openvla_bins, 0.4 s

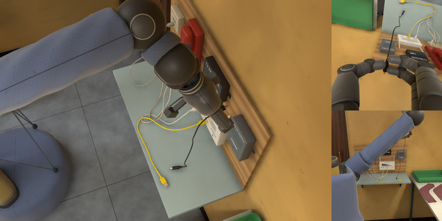R 124 4 889, 41 33 85, -47 -72 51, 3, tips 0 -14 158, 15 11 159, -15 11 160. Base. Camera 1238, 0 -53 -85

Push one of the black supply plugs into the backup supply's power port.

139 177 157 122 112 137 0 128 128 128 128 128 128 128 128 128 128 128 128
